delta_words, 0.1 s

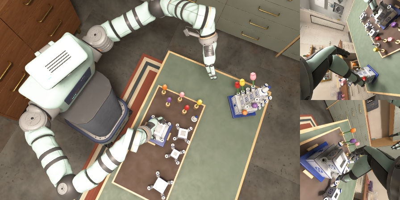R 33 958 152, 38 91 -17, 42 -1 91, 64, tips 13 1 105, 18 78 105, 3 78 105. L 246 787 379, 44 90 -1, 2 0 100, 81, tips 13 10 103, 18 -89 104, 3 -90 105. Base. Camera 1102, 0 96 29, 100 0 0

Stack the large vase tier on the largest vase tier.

R right 1 up 1 near 44 cw 1 open 1t500500500i500500500m500500500 L right 0 tipaway 0t500500500i500500500m500500500 B500500500
